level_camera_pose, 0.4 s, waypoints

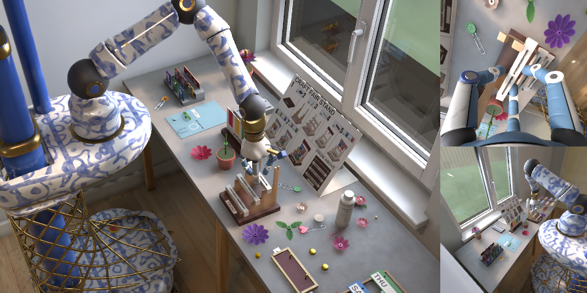R 118 1201 1155, 10 99 -6, -91 7 -42, 34, tips 0 -25 146, 22 12 147, -22 13 146. Base. Camera 1320, 0 69 73, 100 0 0
R530800539510599494409507458034t500500500i500500500m500500500 B500500500

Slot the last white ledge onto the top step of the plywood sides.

R529799539511599494410507457034t500499500m501498500
